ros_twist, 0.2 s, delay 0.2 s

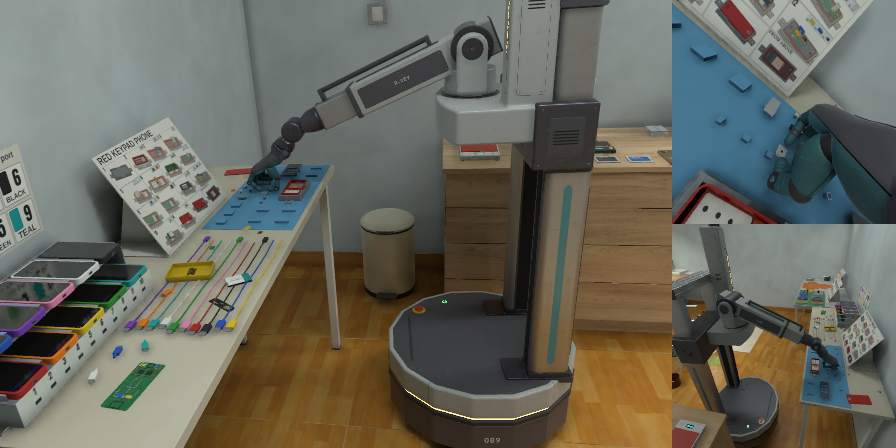R 682 -52 784, 0 -1 -100, 99 -10 0, 6, tips 17 30 104, 18 65 105, 6 36 87, -9 31 78, -19 32 70. Base. Camera 283 1623 1405, 10 -91 -40, -99 -8 -7

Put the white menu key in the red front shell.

twist: {linear: {x: 0.001, y: 0.002, z: 0.003}, angular: {x: 0.00, y: 0.00, z: 0.00}}
gripper: {position: 0.003}
thumb: {thumb_x: 0.000, thumb_y: 0.019, thumb_z: 0.000}
index: {index_x: 0.000, index_y: -0.013, index_z: -0.002}
middle: {middle_x: 0.000, middle_y: 0.000, middle_z: 0.000}
ring: {ring_x: 0.000, ring_y: 0.000, ring_z: 0.000}
little: {little_x: 0.000, little_y: 0.000, little_z: 0.000}
cmd_vel: {linear: {x: 0.000, y: 0.000}, angular: {z: 0.00}}
